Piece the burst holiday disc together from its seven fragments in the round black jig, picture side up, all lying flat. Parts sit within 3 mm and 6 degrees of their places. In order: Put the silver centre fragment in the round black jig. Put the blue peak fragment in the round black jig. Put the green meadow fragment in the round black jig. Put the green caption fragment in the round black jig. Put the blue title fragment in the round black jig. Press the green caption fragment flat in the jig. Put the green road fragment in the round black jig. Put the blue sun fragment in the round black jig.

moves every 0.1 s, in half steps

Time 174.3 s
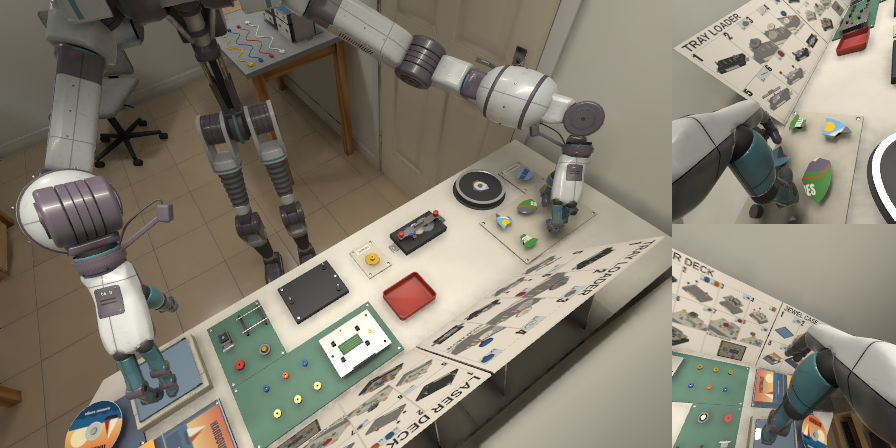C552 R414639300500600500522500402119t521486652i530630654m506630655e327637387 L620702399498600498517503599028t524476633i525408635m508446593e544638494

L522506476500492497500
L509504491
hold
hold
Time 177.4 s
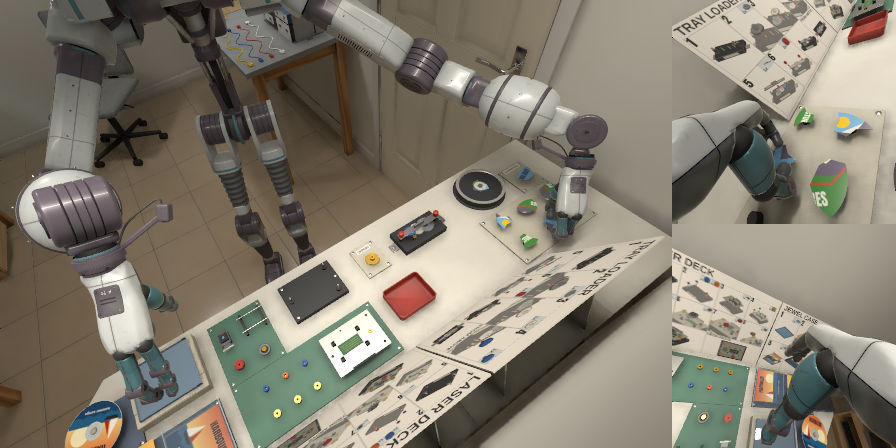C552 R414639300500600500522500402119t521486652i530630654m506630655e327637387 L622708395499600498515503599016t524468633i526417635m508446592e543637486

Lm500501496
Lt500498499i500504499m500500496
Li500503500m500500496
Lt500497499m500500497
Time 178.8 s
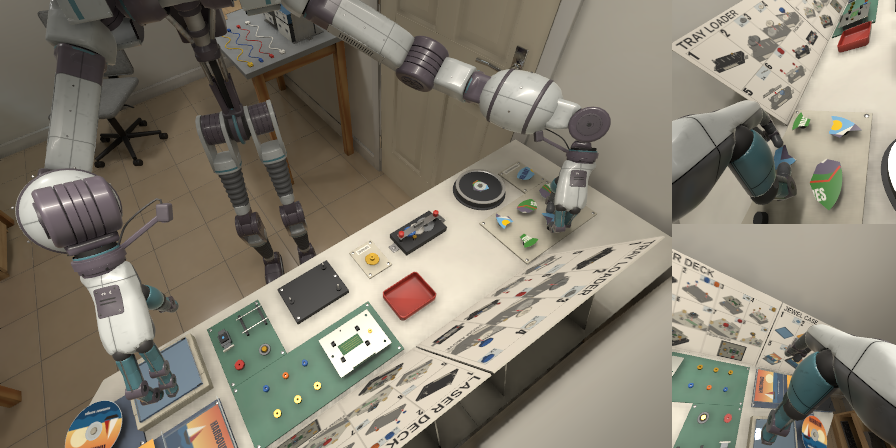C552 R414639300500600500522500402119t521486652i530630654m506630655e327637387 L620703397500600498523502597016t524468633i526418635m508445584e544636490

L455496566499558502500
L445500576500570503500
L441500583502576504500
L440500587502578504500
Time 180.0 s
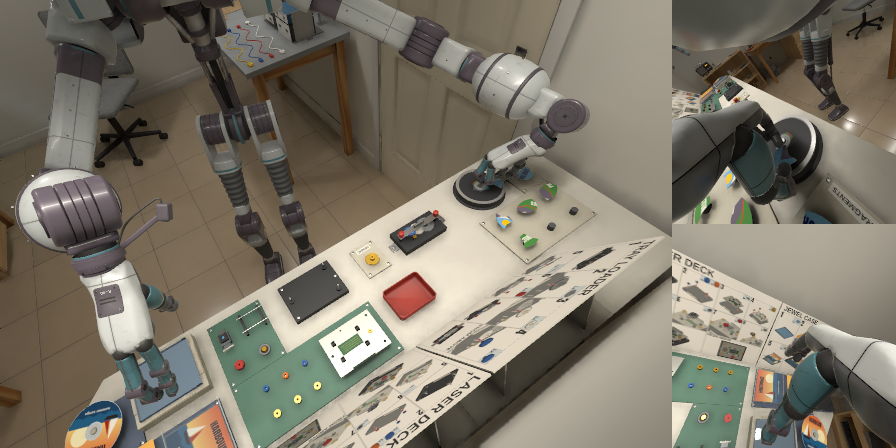C552 R414639300500600500522500402119t521486652i530630654m506630655e327636387 L594704435498600500598502517016t524468633i526418635m508445584e548633512

hold
hold
L502502497499498502500
L503504495498496503500
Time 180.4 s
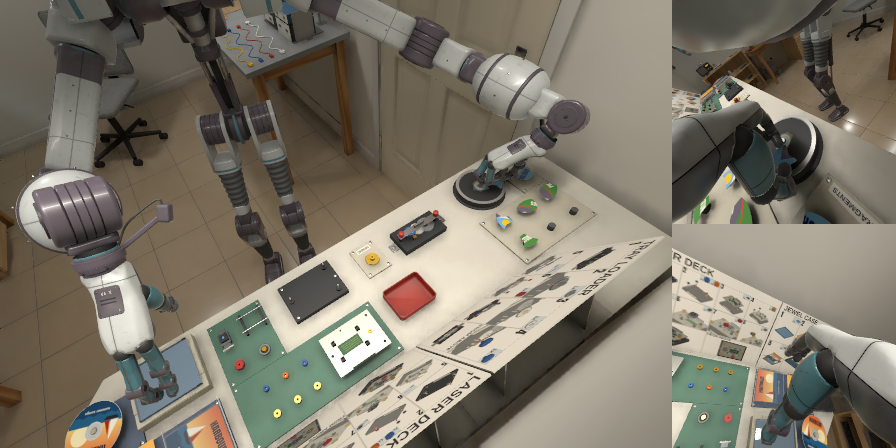C552 R414639300500600500522500402119t521486652i530630654m506630655e327636387 L595704435497600500598503518016t524468633i526418635m508445584e548633511

L503508495
L501508498
L500510500
L500508500
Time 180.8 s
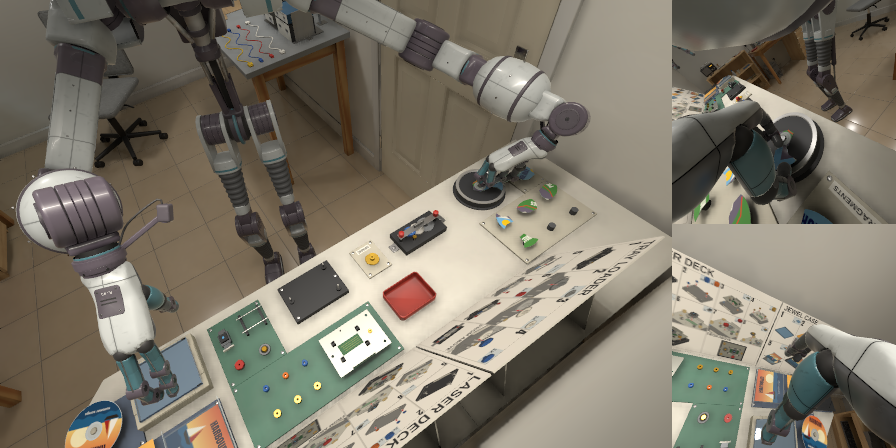C552 R414639300500600500522500402119t521486652i530630654m506630655e327636387 L595706434495600499598505519016t524468633i526418635m508445584e548633510

L500506500
hold
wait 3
Lt500499500i500502499
Lt499500500i500501500
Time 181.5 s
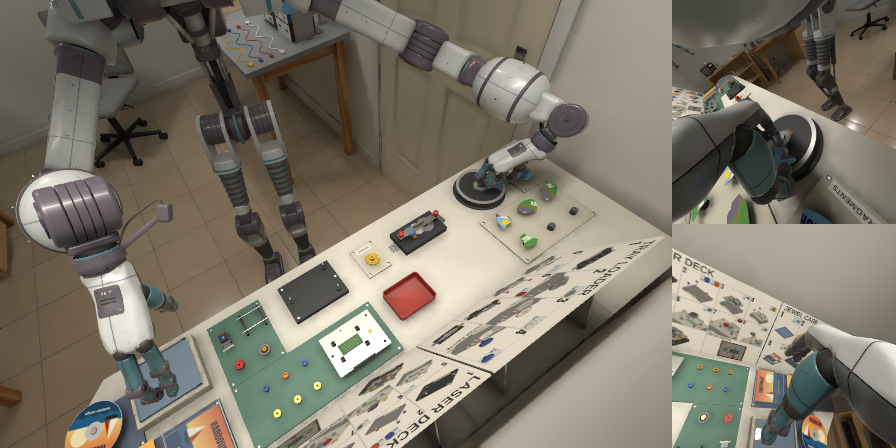C552 R414639300500600500522500402119t521486652i530630654m506630655e327636387 L595707434496600499598504519016t524468633i526418635m508445584e548634510

Lt500501500i500499500
hold
Lt501502500i500498500
Li500498500
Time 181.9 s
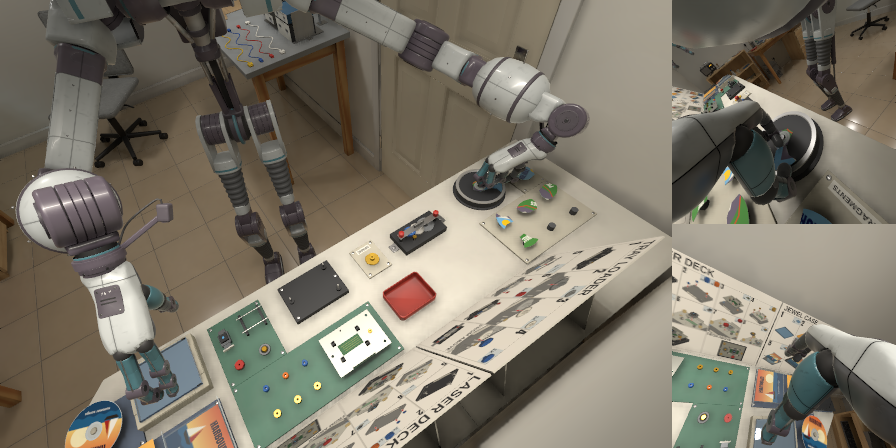C552 R414639300500600500522500402119t521486652i530630654m506630655e327636387 L595707434496600499598504519018t524469633i526416636m508445584e548634510

Lt500503500i499495500m500500503
Lt500502500m500501506
Lm500500507
Lm500500505
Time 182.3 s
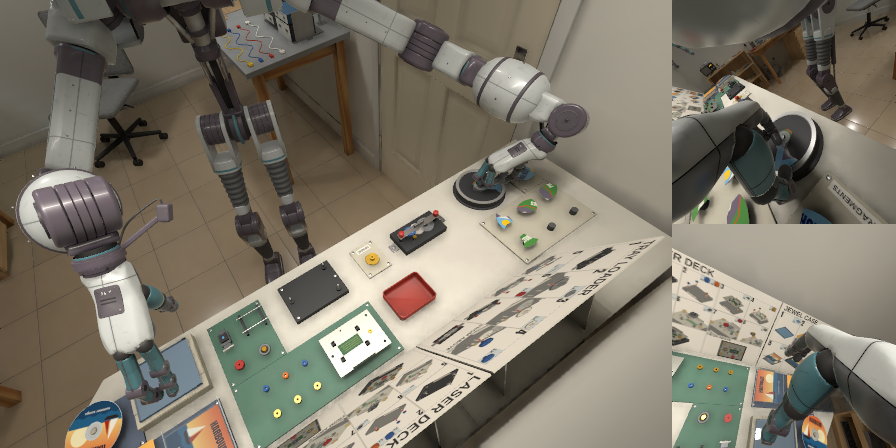C552 R414639300500600500522500402119t521486652i530630654m506630655e327636387 L595707434496600499598504519022t524472633i525412636m508446589e548634510

Lm500500503
hold
Lm500500501
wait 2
L500488500t500503500i500497499
L500478500500498500500t500504500
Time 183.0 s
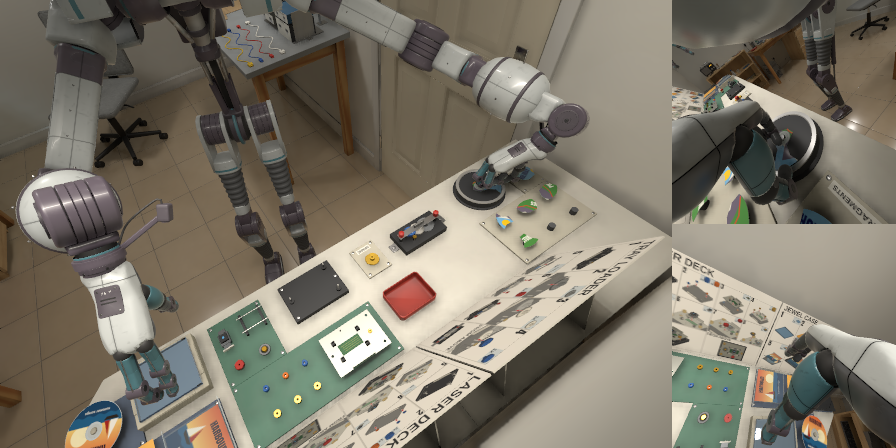C552 R414639300500600500522500402119t521486652i530630654m506630655e327636387 L595706434496600499598504519023t524472633i525411635m508446593e548634510

L508476499500486500500t500503500
L518484496500470500500i500499500
L530492492500452500500
L537498490500438500500
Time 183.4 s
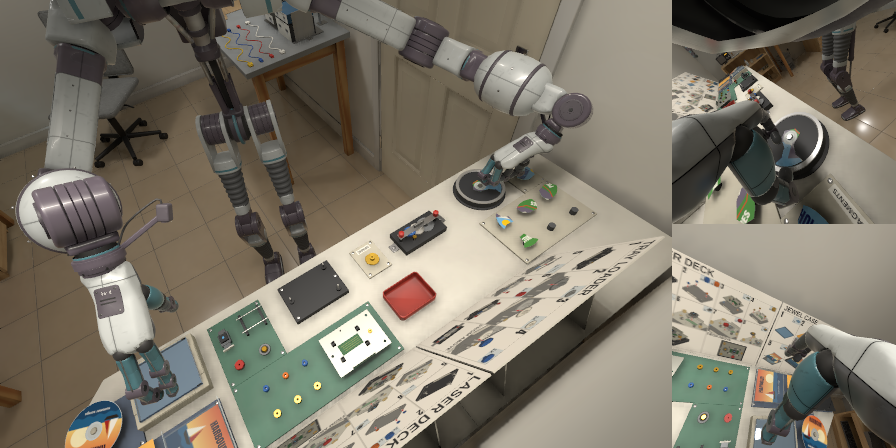C552 R414639300500600500522500402119t521486652i530630654m506630655e327636387 L597702434496600499594504533028t524475633i525409635m508446593e548633513

L543502489500428500500
L545502488500422497500
L548500488500420497500
L547500489500418497500
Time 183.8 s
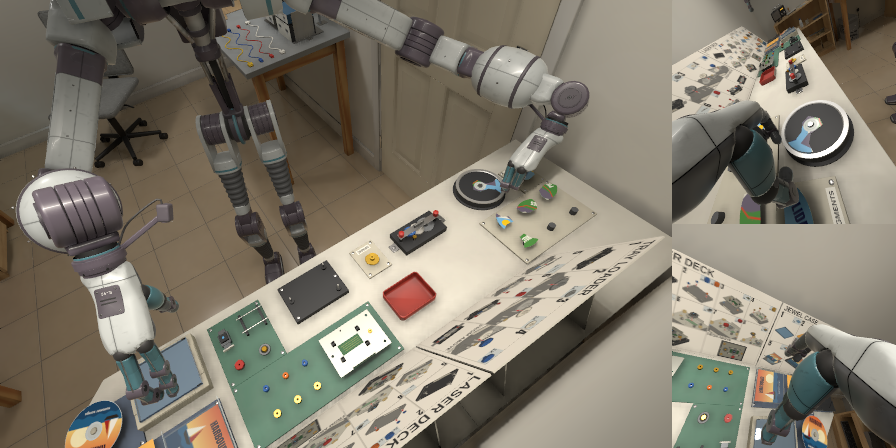C552 R414639300500600500522500402119t521486652i530630654m506630655e327636387 L607702431497600498562503579028t524475633i525409635m508446593e546636520

L547502487497418498500
L547502487498418496500
L547502489500418497500
L545500488500418497500
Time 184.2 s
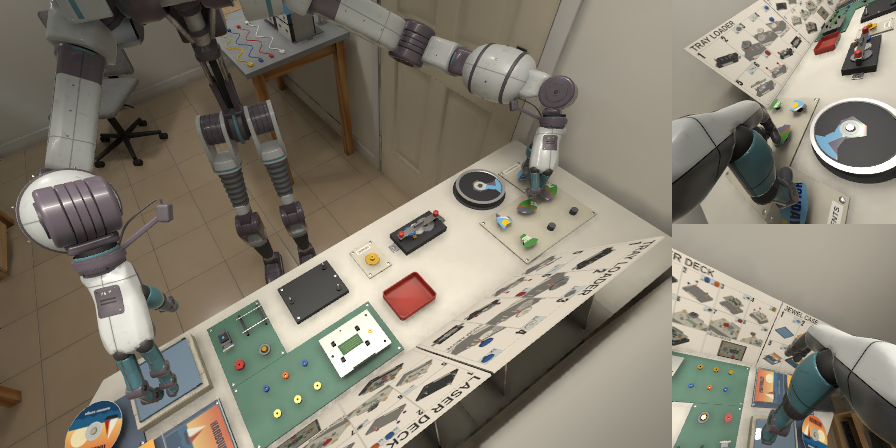C552 R414639300500600500522500402119t521486652i530630654m506630655e327636387 L617702429498600498510502600028t524475633i525409635m508446593e541641528

L545502488500418497500
L545502488500420497500
L544502490501422496500
L540500489501428496500
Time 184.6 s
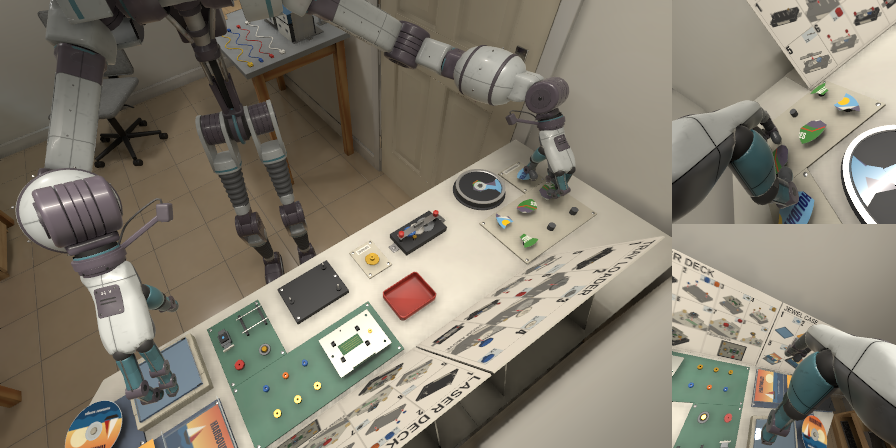C552 R414639300500600500522500402119t521486652i530630654m506630655e327636387 L626703427499600498456501590028t524475633i525409635m508446593e539644531

L533504489499442494500
L525508493500458497500
L512510497500476497500
hold
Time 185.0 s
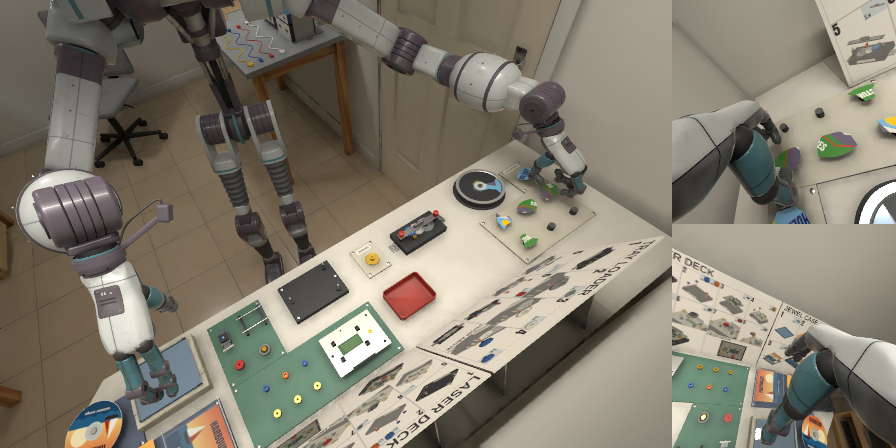C552 R414639300500600500522500402119t521486652i530630654m506630655e327636387 L632703426501600498430502572028t524475633i525409635m508446593e537647528

hold
hold
hold
hold
L500502500
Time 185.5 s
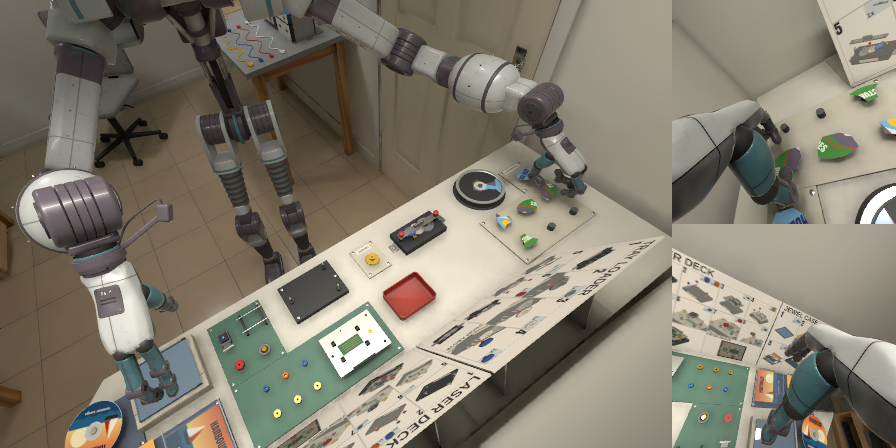C552 R414639300500600500522500402119t521486652i530630654m506630655e327636387 L632704425502600498430503571028t524475633i525409635m508446593e536647529

hold
hold
hold
L501504506
L501508508
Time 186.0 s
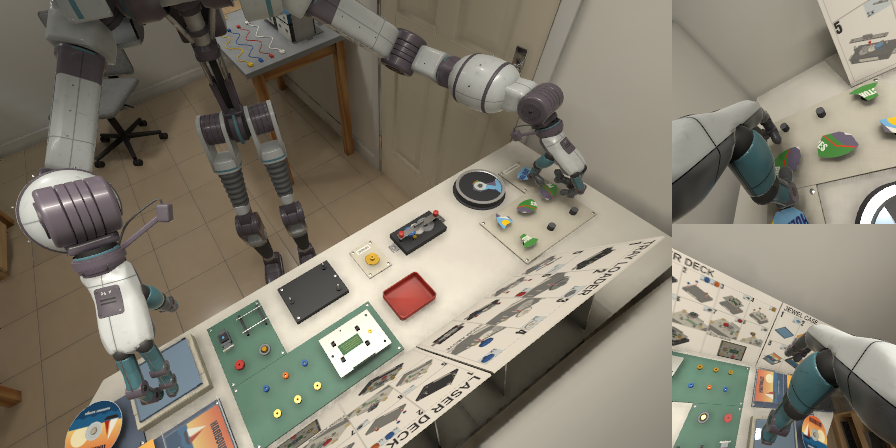C552 R414639300500600500522500402119t521486652i530630654m506630655e327636387 L632704426502600498430503571028t524475633i525409635m508446593e536647529

L503512507
L502512501
L500514500
L500516500
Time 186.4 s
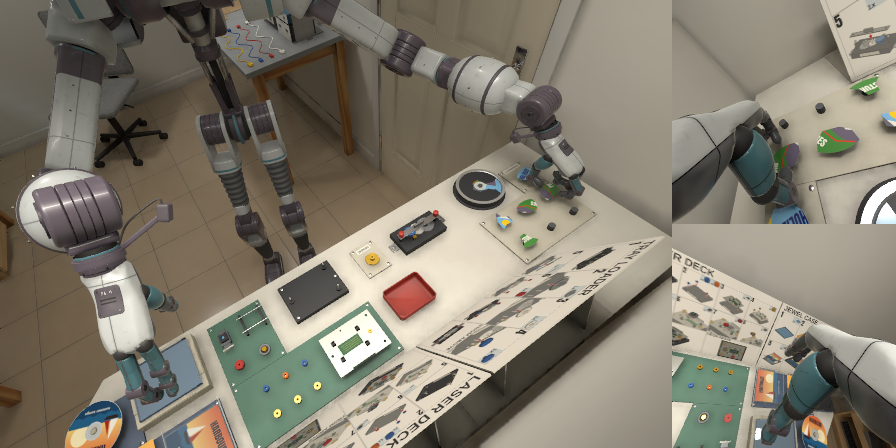C552 R414639300500600500522500402119t521486652i530630654m506630655e327636387 L632707427502600498430503571028t524475633i525409635m508446593e536648529

L500512500
hold
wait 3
Lt500498500i500501500
Lt500495500i500505500
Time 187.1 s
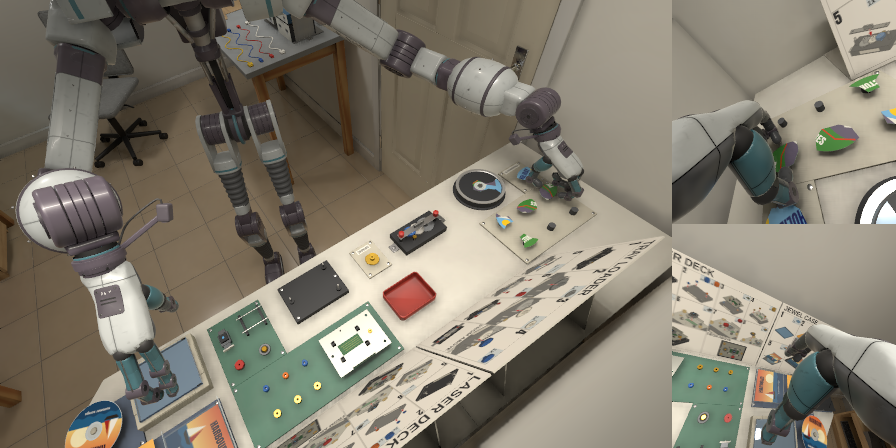C552 R414639300500600500522500402119t521486652i530630654m506630655e327636387 L632708427502600498430503571027t524475633i525409635m508446593e535648528

Lt500491500i501508500
Lt500496500i500505500
Lt500498500i500505500
Lt500503500i500501500
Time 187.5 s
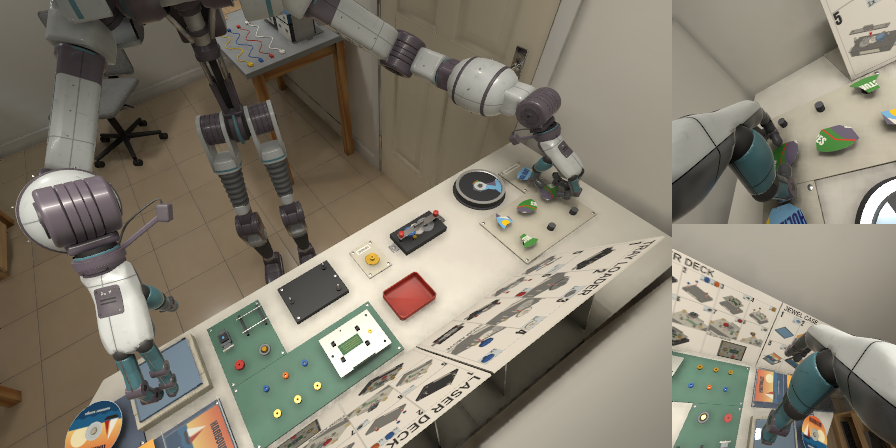C552 R414639300500600500522500402119t521486652i530630654m506630655e327636387 L632708427502600498430503571018t524469633i525415635m508446593e535648528

Lt500500499i500502499m500500498
Lm500501496
Lt500497499i500503499
Lm500500496
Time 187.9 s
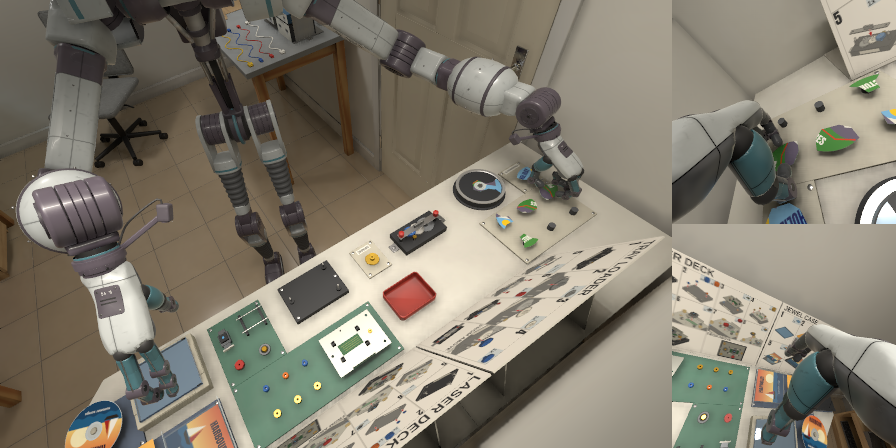C552 R414639300500600500522500402119t521486652i530630654m506630655e327636387 L632708427502600498430503571018t524470632i526416634m508446589e535648528

Lm500500496
hold
Li500504499m500499497
hold
hold
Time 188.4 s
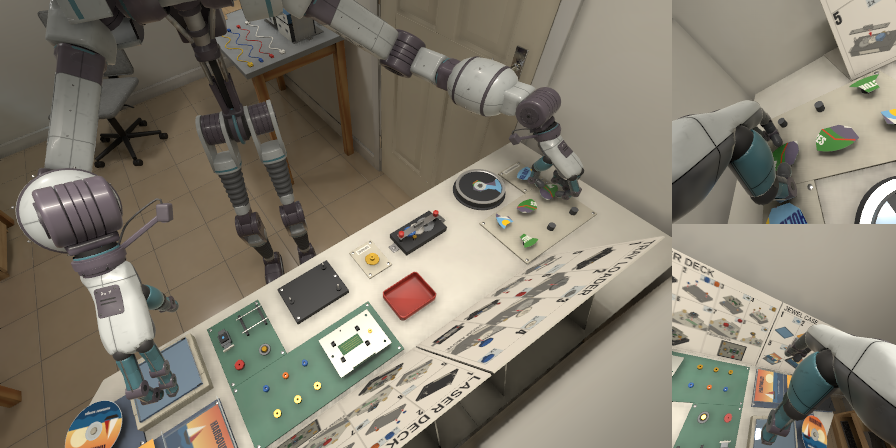C552 R414639300500600500522500402119t521486652i530630654m506630655e327636387 L632708427502600498430503571018t524469633i525416635m508445584e535648528

hold
L500500500
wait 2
L500498500
L500496500
L500490500
L500486500
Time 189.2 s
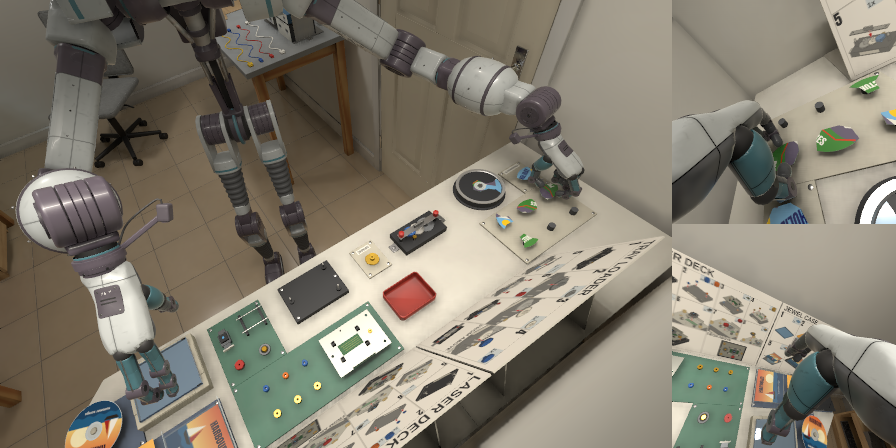C552 R414639300500600500522500402119t521486652i530630654m506630655e327636387 L632707427502600498430503571018t524469633i525416635m508445584e535648529

hold
L500496500
hold
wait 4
L501498498
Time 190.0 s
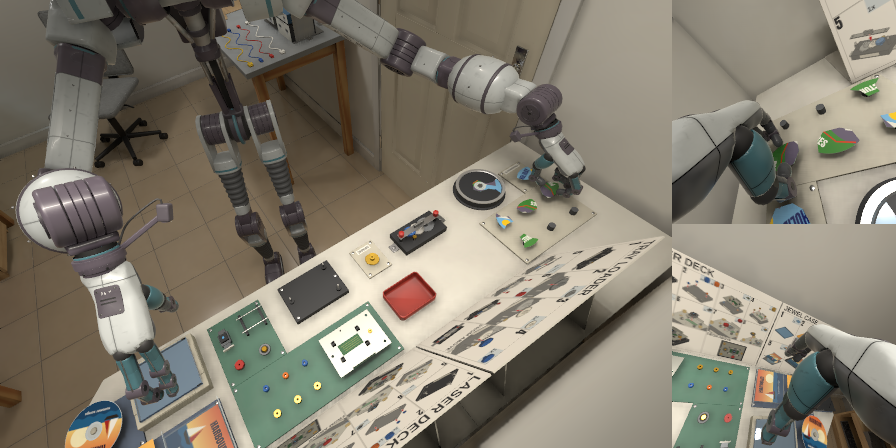C552 R414639300500600500522500402119t521486652i530630654m506630655e327636387 L632706427502600498430503571018t524469633i525416635m508445584e536648529

hold
hold
hold
L499492502
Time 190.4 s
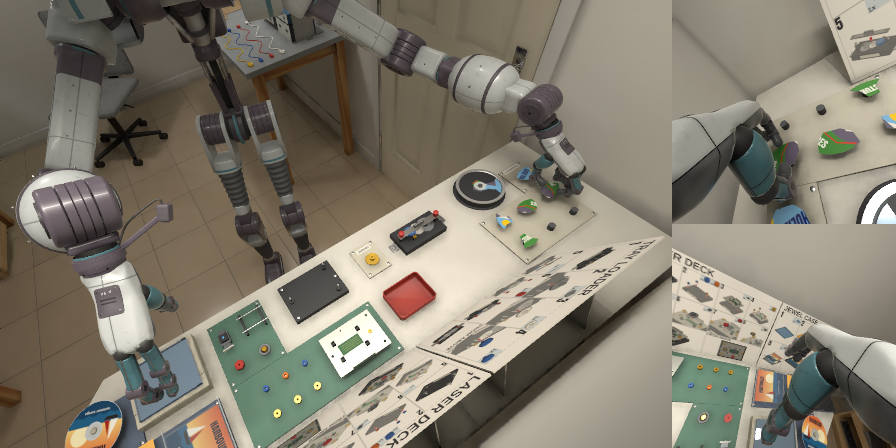C552 R414639300500600500522500402119t521486652i530630654m506630655e327636387 L632705427502600498430503571018t524469633i525416635m508445584e536648529

L496484502502498501500
L489482505502486501500
L476488510500472500500
L461496516500456500500
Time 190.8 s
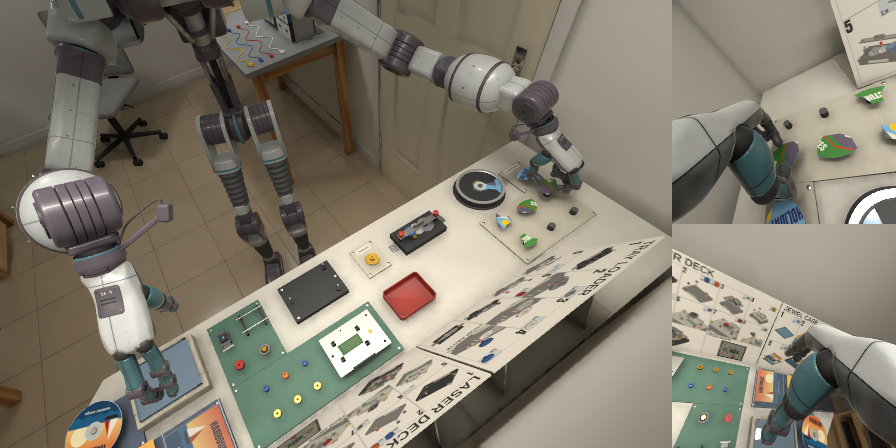C552 R414639300500600500522500402119t521486652i530630654m506630655e327636387 L630702428502600498424502564018t524469633i525416635m508445584e534649531

L449498523500442500500
L441498524500430500500
L437500526503424500500
L435500525503422500500
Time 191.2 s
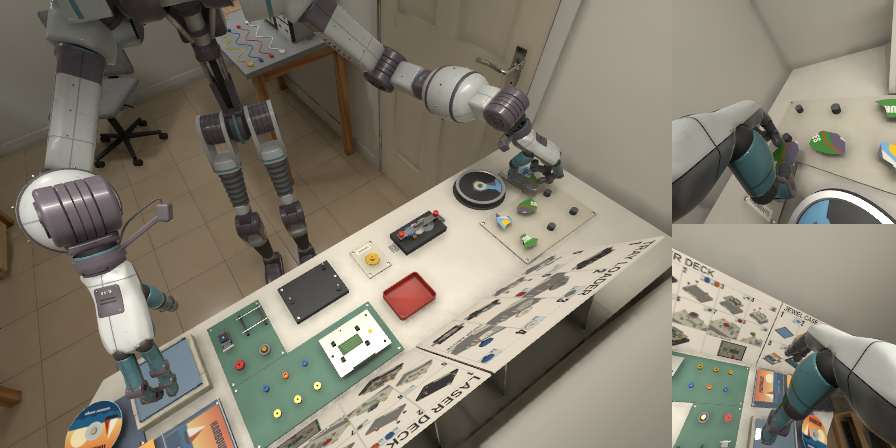C552 R414639300500600500522500402119t521486652i530630654m506630655e327636387 L619702433502600498403502525018t524469633i525416635m508445584e522661531

L435498525503422500500
L434500527502422501500
L434500527502422501500
L434500527503422502500
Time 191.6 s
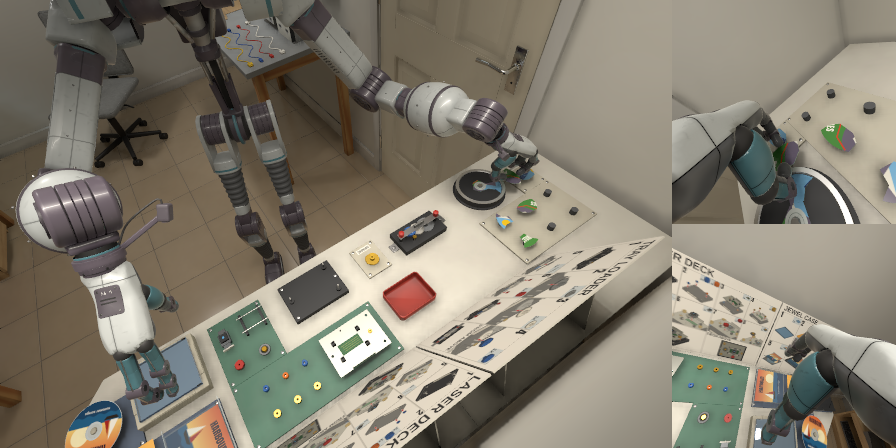C552 R414639300500600500522500402119t521486652i530630654m506630655e327636387 L604702440502600498406501465018t524469633i525416635m508445584e510672521

L435500525503422502500
L439500523503426502500
L444502519503432502500e471518435
L454506516503444502500e475514443
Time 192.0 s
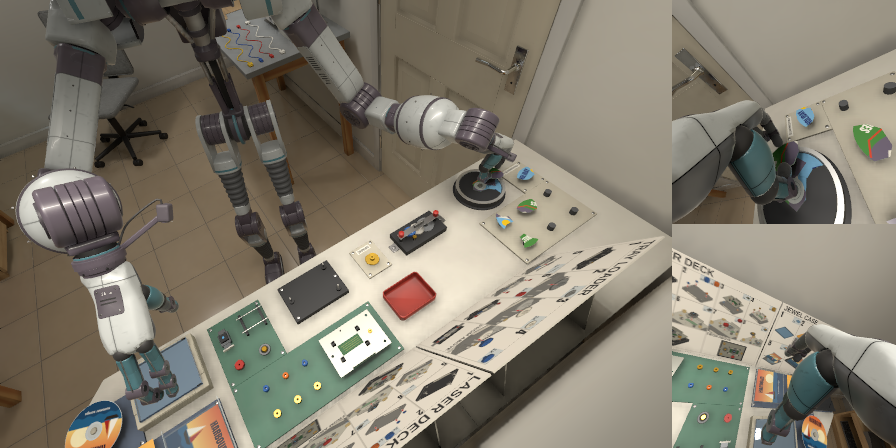C552 R414639300500600500522500402119t521486652i530630654m506630655e327636387 L592702445502600499434501425018t524469633i525416635m508445584e501678508

L466510513503458502500e462518436
L481508506503476502500e467514447
Le484504471
hold
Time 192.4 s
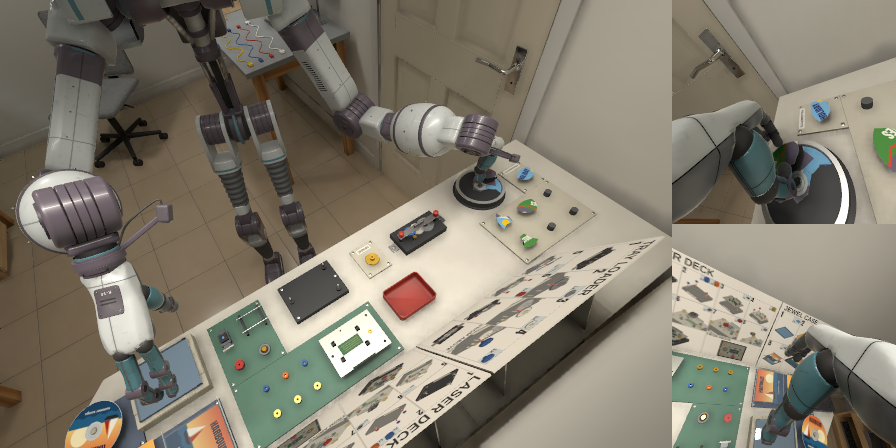C552 R414639300500600500522500402119t521486652i530630654m506630655e327637387 L589703446501600500446501416018t524469633i525416635m508445584e495681499

hold
hold
hold
L501504498502498501500e495502487
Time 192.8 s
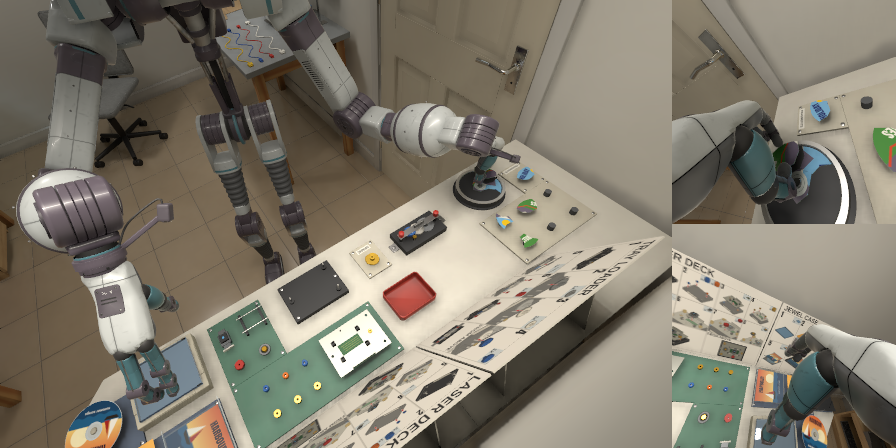C552 R414639300500600500522500402119t521486652i530630654m506630655e327637387 L589703446501600501446501416018t524469633i525416635m508445584e495680499

L500508500502494501500e490502476
L500512500e484504474
L500510500e482504477
L500510500500500500500e482506480
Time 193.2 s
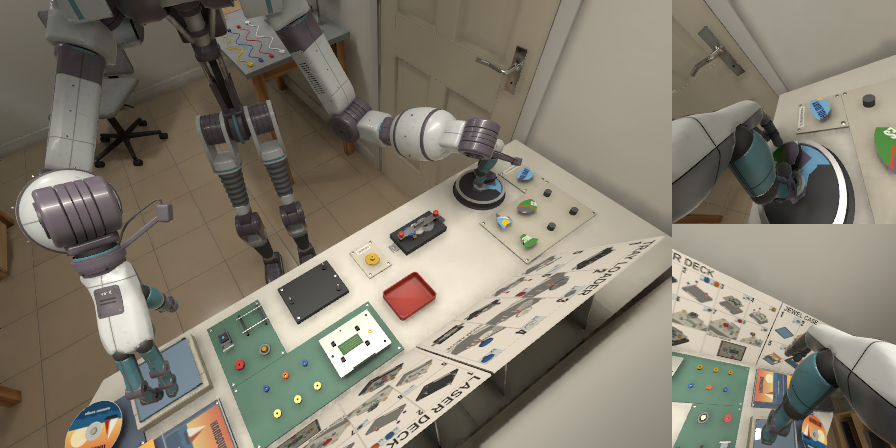C552 R414639300500600500522500402119t521486652i530630654m506630655e327636387 L589706446500600502448501415018t524469633i525416635m508445584e492681494

L500510500e483506483
L500508500
hold
L500500500
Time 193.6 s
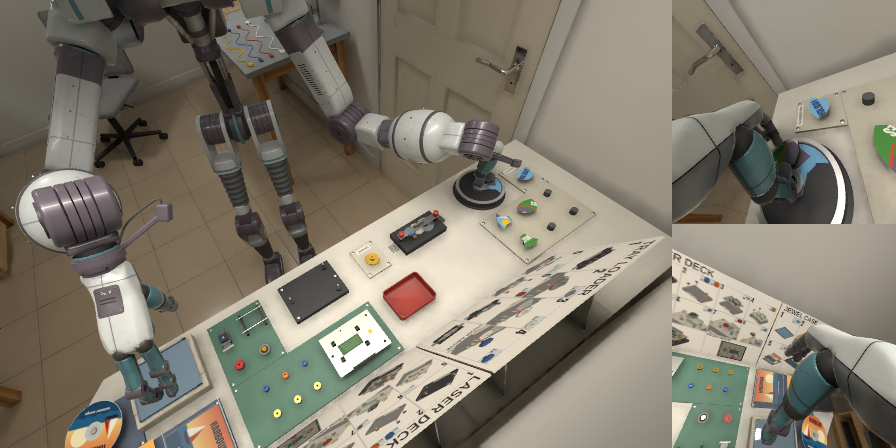C552 R414639300500600500522500402119t521486652i530630654m506630655e327637387 L589707446500600501448501414018t524469633i525416635m508445584e490682492

hold
hold
hold
Le493500490
L500502500
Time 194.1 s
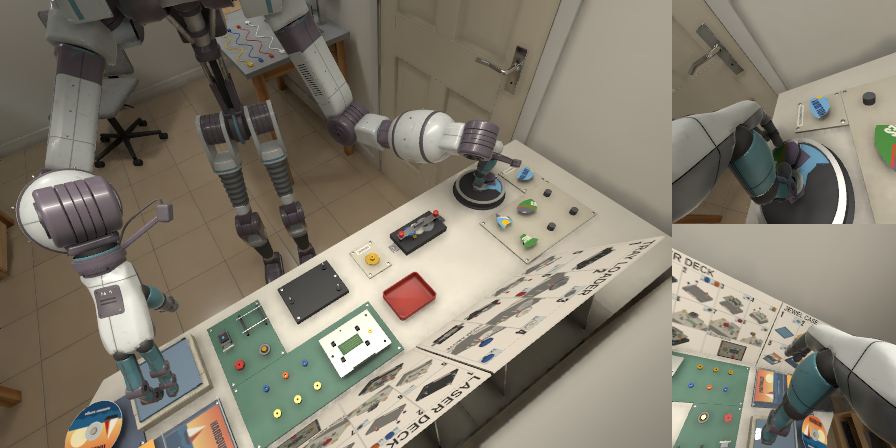C552 R414639300500600500522500402119t521486652i530630654m506630655e327637387 L589707446500600502448501414018t524469633i525416635m508445584e489682492

hold
Le495502494
hold
hold
